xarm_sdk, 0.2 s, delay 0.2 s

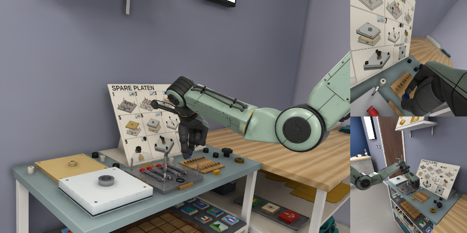R 690 -11 63, 3 -5 -100, 33 -94 6, 4, tips 19 41 149, 21 73 150, 8 54 76, -14 51 68. Base. Camera -4 691 377, 73 -66 -19, -65 -75 9
arm.set_servo_cartesian([690.1, -11.5, 62.8, 176.7, -0.8, 19.4])
arm.set_gripper_position(26)
arm.move_thumb(19.4, 40.6, 148.7)
arm.move_index(21.5, 72.8, 150.0)
arm.move_middle(8.3, 53.7, 76.2)
arm.move_ring(-13.6, 50.7, 68.1)
base.move(0.0, 0.0, 0.0)

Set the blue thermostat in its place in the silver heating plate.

arm.set_servo_cartesian([624.1, 72.2, 67.0, 177.2, -0.6, 12.4])
arm.set_gripper_position(0)
arm.move_thumb(21.3, 58.1, 142.9)
arm.move_index(24.0, 55.9, 144.2)
arm.move_middle(8.3, 53.7, 76.1)
arm.move_ring(-13.6, 52.1, 66.9)
